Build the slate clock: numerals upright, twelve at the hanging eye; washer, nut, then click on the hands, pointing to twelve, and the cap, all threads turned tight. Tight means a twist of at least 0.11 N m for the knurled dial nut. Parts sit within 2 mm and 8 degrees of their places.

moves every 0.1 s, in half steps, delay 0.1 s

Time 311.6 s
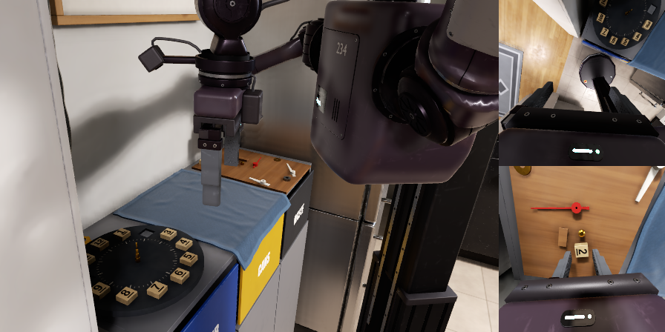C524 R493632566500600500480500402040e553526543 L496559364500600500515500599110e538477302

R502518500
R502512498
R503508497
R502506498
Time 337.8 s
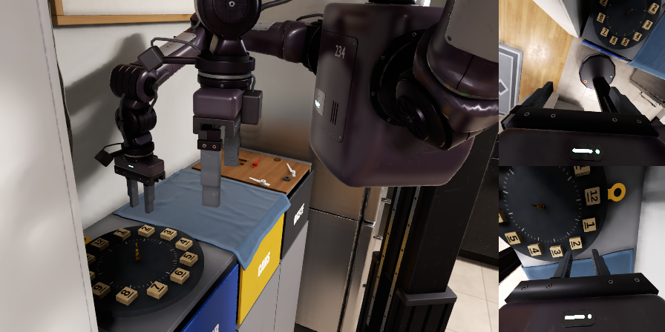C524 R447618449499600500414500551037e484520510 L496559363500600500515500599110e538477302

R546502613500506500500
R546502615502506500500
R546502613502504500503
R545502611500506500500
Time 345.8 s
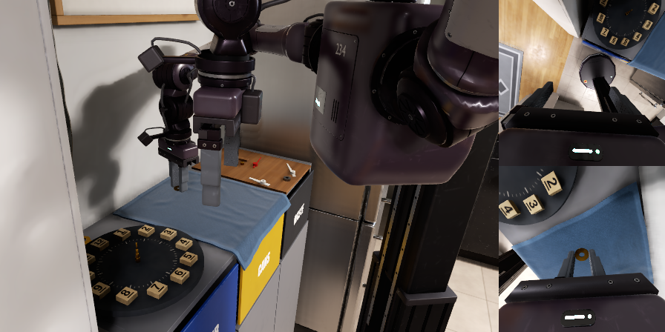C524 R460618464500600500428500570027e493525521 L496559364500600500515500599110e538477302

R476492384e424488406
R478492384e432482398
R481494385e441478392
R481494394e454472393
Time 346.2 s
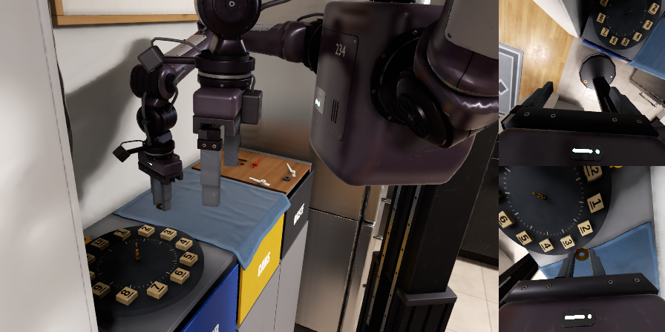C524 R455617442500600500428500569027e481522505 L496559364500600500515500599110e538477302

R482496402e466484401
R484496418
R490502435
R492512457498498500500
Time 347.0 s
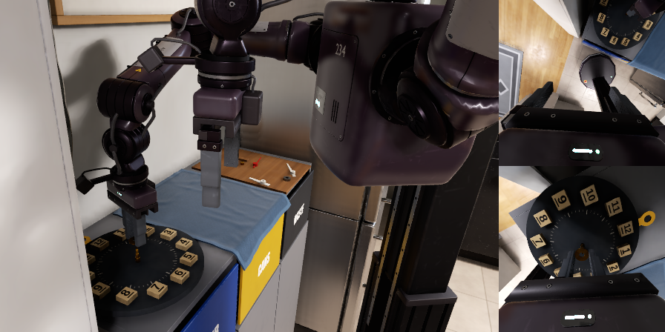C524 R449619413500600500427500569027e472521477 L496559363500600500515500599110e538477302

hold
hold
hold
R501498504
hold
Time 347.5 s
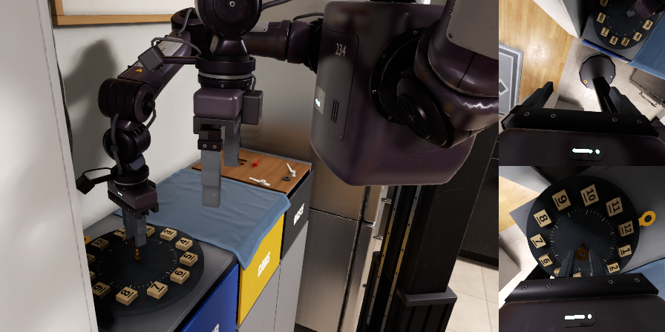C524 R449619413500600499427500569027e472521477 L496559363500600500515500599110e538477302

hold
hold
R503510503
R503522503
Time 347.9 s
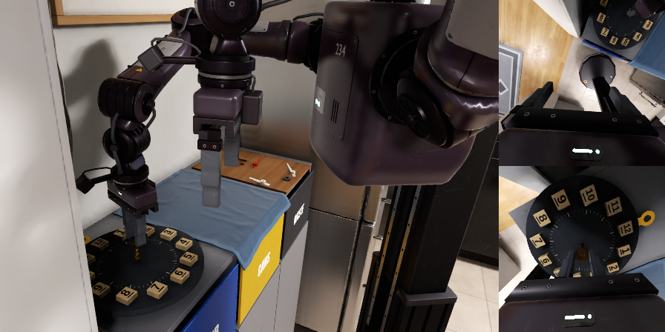C524 R449620413500600500427500569027e472521477 L496559363500600500515500599110e538477302

R503528503
R501528504
R500528502
R502524502
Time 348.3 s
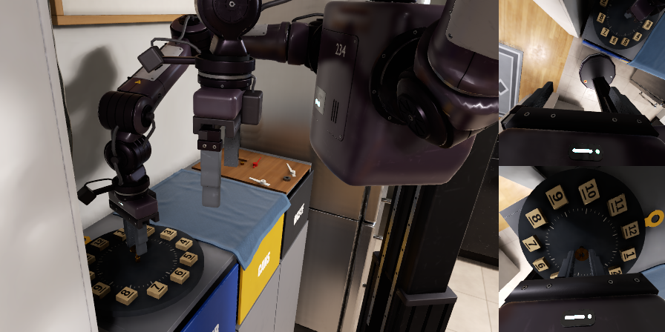C524 R449626413500600500427501569027e472525476 L496559363500600500515500599110e538477302

R504518501
R502512500
R502510502
R502508502
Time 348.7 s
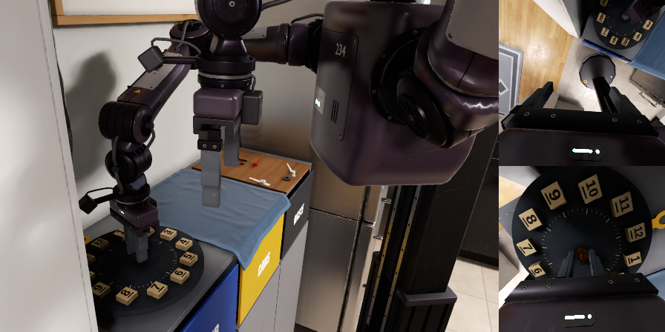C524 R449630413500600500427501569027e472527476 L496559363500600500515500599110e538477302

hold
hold
hold
R503504503
R502508502
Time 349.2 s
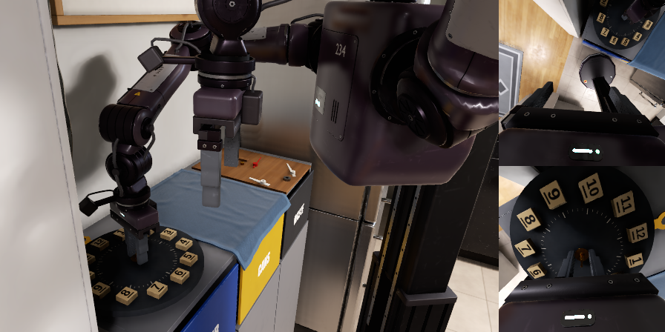C524 R449631413500600499427500569027e472528476 L496559363500600500515500599110e538477302

R502508502e497500486
R502506502
hold
hold
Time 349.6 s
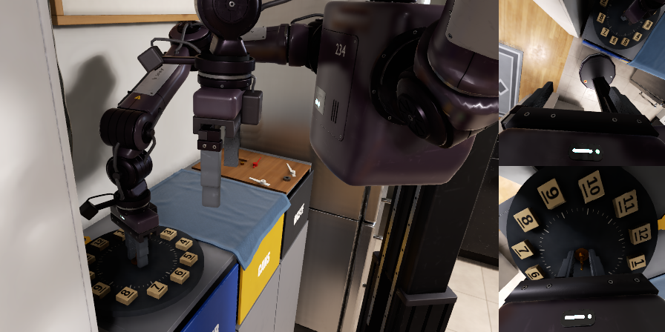C524 R449633413500600500427500569027e471528475 L496559363500600500515500599110e538477302

R501500504500500500510
hold
hold
R502500502
R502498502
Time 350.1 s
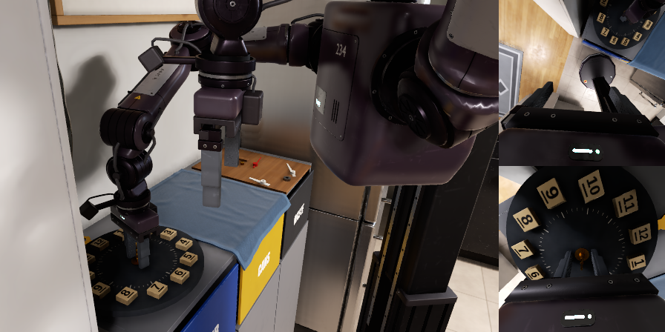C524 R449633413500600500427500569037e471528475 L496559363500600500515500599110e538477302

R502484502
R502466502
R502446502
R503434505
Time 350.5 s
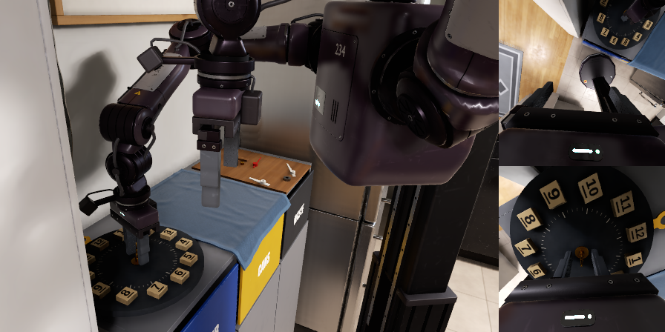C524 R449628413500600500427500569037e472524476 L496559363500600500515500599110e538477302

R508432529500494500500
R515442558502488500500
R524466589500480500500e522470579
R530492608500472500500e531480595
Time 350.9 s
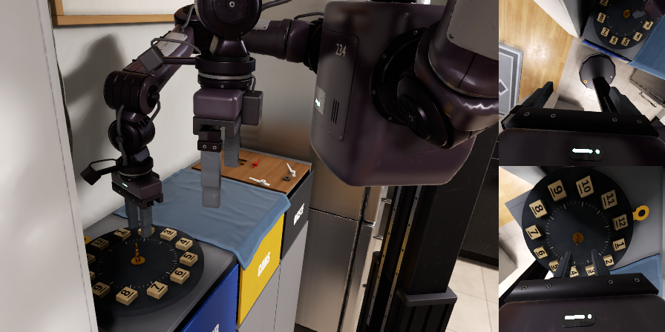C524 R451614422500600500423500564037e475516490 L496559363500600500515500599110e538477302

R532504618500470500500e540492596
R530506616500470500500e547494592
R530506616500470498500
R531506614500470500500
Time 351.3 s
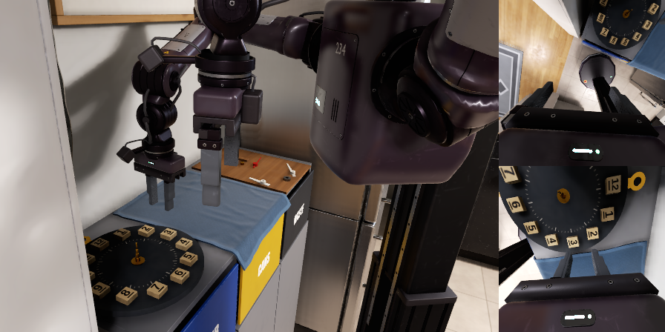C524 R457615448500600500410500544037e486515512 L496559364500600500515500599110e538477302

R531504614502470500500
R531504614502468500500
R531506614500468500500
R531506614500470500500
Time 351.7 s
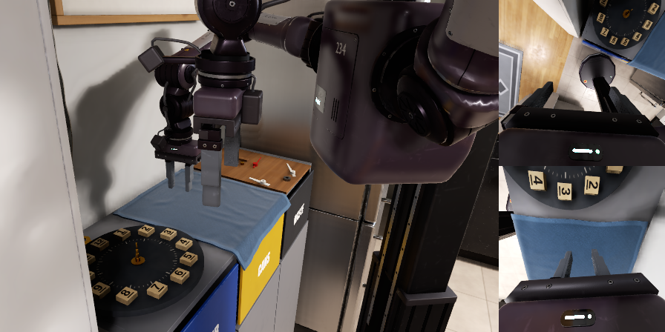C524 R464616473500600500402500522037e506518531 L496559364500600500515500599110e538477302

R531506612502470500500
R531506614502468500500
R537504611502468500500
R546504605500470500500
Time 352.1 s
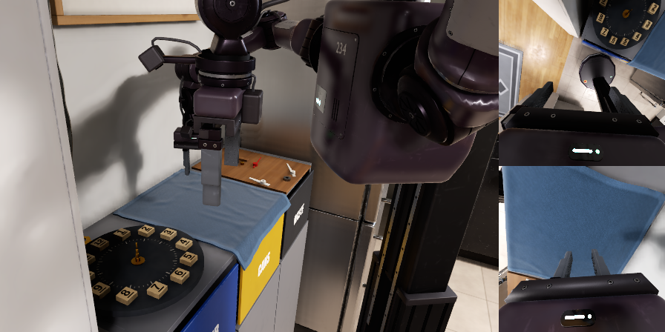C524 R471618499500600499400500498037e529524541 L496559364500600500515500599110e538477302

R562506595500470500500
R580506585502468502500e608510507
R595504567502468502500e608484499
R604502555502470500500e610476490
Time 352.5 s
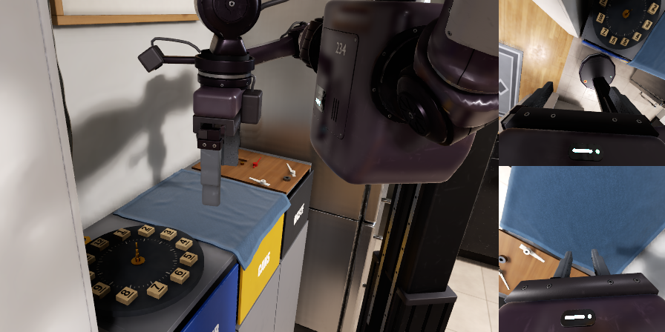C524 R486620520500600500403500475037e555526542 L496559364500600500515500599110e538477302

R609502539500470500500e612480477
R613504530500468500500e615480464
R614506526500468500500e609478455
R616506525500470500500e599468447
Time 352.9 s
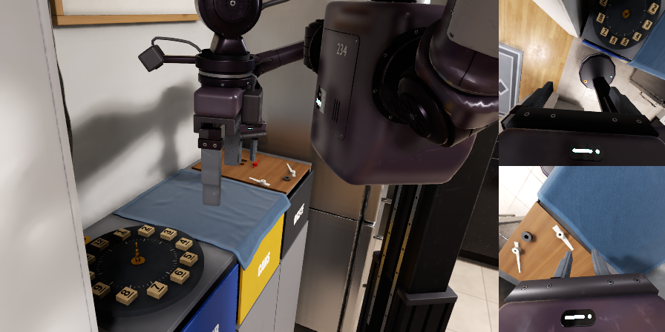C524 R510621529500600500412500452037e580521535 L496559364500600500515500599110e538477302

R610508525500472500500e588460444
R601512523500474500500e555444453
R582522519500478500500e521436473
R560528513500484500500e496444491
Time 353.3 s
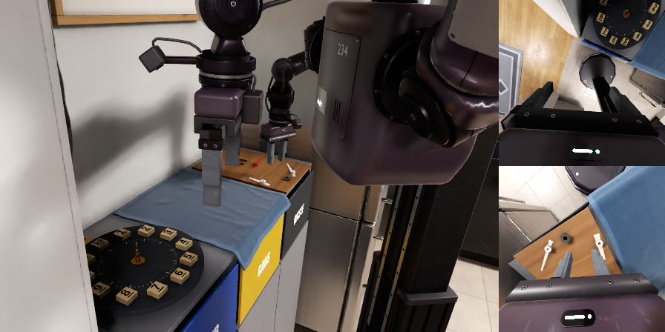C524 R534623534500600500424500435037e593509525 L496559364500600500515500599110e538477302

R534534507500490500500e475466510
R513532503e467484520
R502518502e480494513
R502504500e493500504
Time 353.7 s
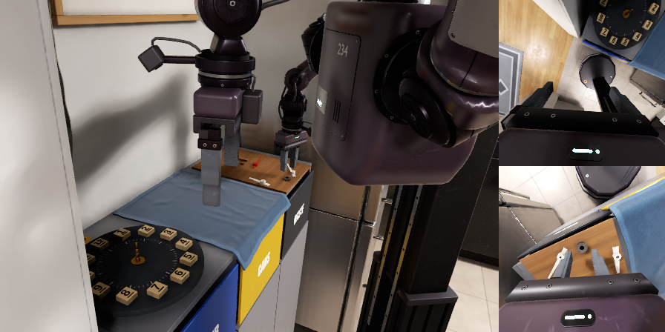C524 R540630536500600499428500430037e588505527 L496559364500600500515500599110e538477302

hold
R503498497
R502502498
R502510498
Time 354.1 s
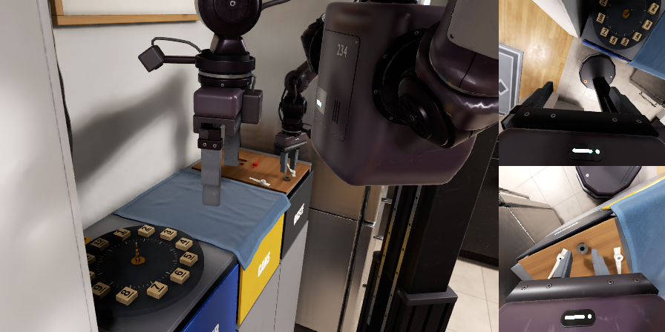C524 R540631536500600500428500431037e588505527 L496559364500600500515500599110e538477302

R501518496e484500512
R502520498e475498516
R502520498e475500516
R503518497
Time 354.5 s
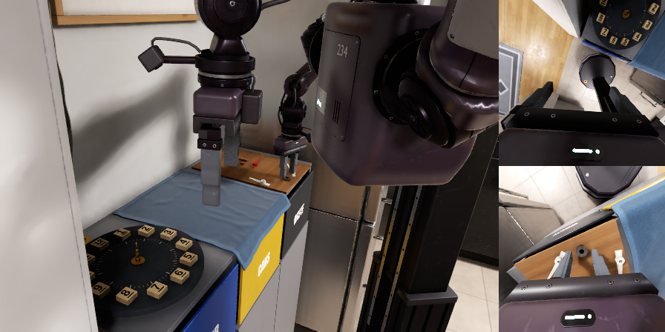C524 R540635536500600499428500431037e583505531 L496559364500600500515500599110e538477302

R504514499
R503510497
R502508498
hold
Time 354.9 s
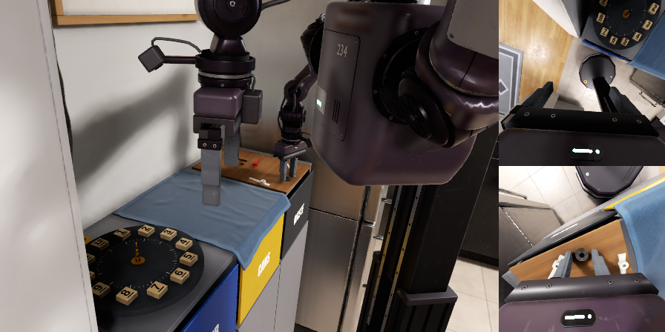C524 R540638535500600499428500431037e582506532 L496559364500600500515500599110e538477302

hold
R502498500502500500478
hold
hold
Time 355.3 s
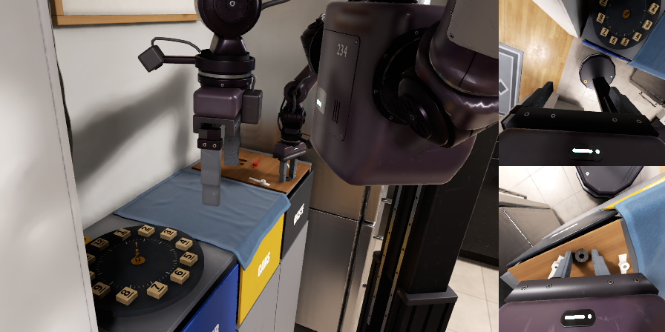C524 R540639536500600500428500431037e581507532 L496559364500600500515500599110e538477302

hold
hold
hold
hold
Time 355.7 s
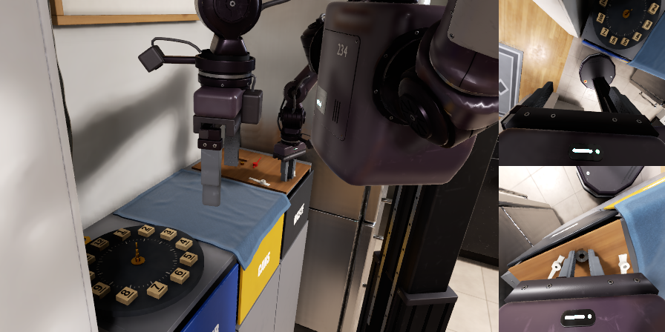C524 R540639536500600500428500431024e581507532 L496559364500600500515500599110e538477302

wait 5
R503498495
hold
hold
hold
R502482498
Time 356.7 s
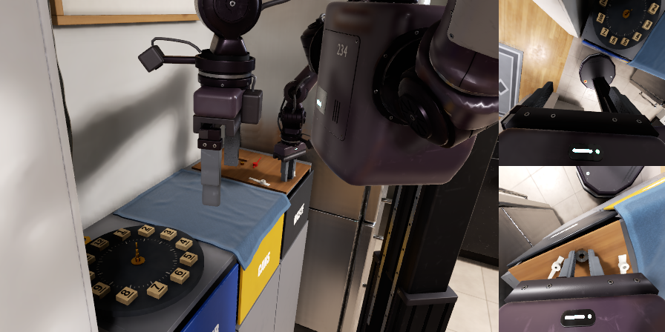C524 R540639535500600500428500431024e581506532 L496559364500600500515500599110e538477302

R500464498500498500500
R493448495500494500500
R478440493500486500500e513474485
R446446485500470500500e490488502
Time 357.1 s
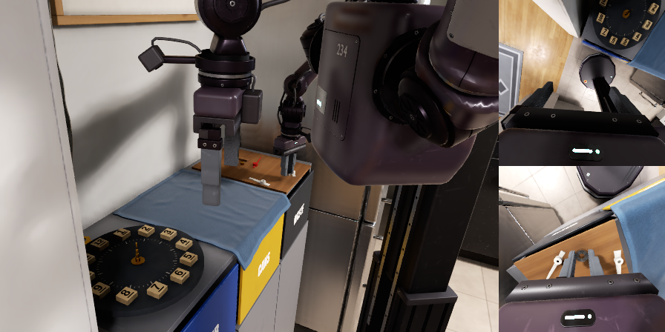C524 R538630535500600500431501428024e584501528 L496559364500600500515500599110e538477302

R415460478500456500500e459504526
R396476474500446500500e433520539
R385488472498440500500e420532544
R383492471498438500500e411542542
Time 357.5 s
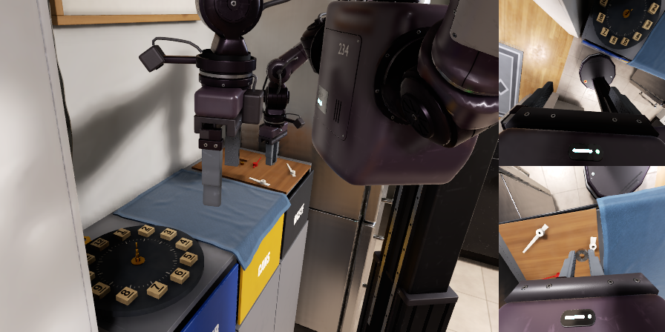C524 R518622530500600500460500408024e571504536 L496559364500600500515500599110e538477302

R385492470500440500500e408546537
R390494465502440502500
R392494454500438502500
R401492440500438500500
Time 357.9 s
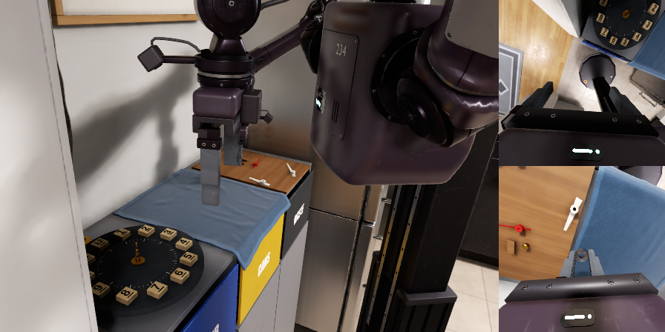C524 R492621523500600500507500400024e550515542 L496559364500600500515500599110e538477302

R411492423500438500500
R428492407500438502500
R446492395500440502500
R461490388500440502500
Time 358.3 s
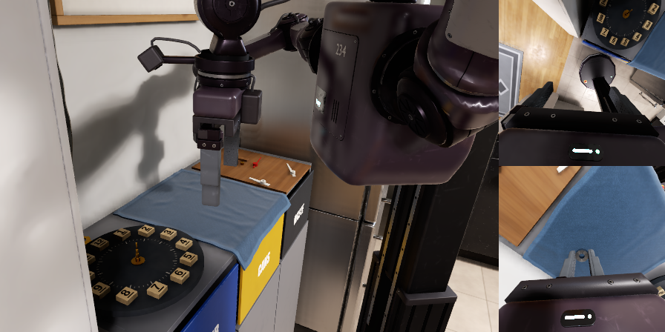C524 R473620505500600500553500415024e529526541 L495559364500600500515500599110e538477302

R468490382500438500500
R472492381500438500500e400536455
R472494381500440500500e396514445
R472492381500440500500e393496434
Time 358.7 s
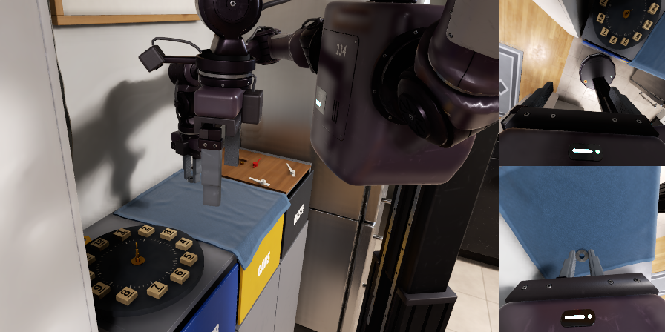C524 R466618479500600500586500449024e508533532 L496559364500600500515500599110e538477302

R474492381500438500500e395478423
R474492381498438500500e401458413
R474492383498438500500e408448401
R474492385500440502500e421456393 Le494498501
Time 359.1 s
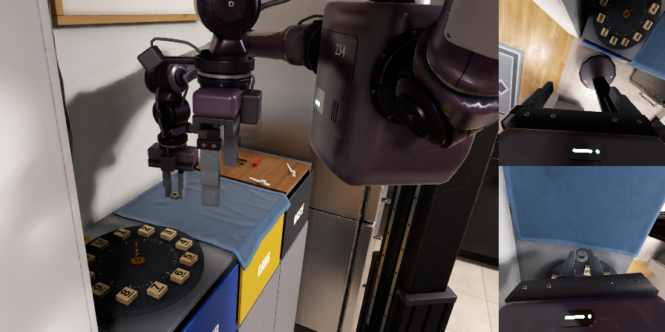C524 R459617452501600500600499495024e486525513 L496559364500600500515500599110e538477302

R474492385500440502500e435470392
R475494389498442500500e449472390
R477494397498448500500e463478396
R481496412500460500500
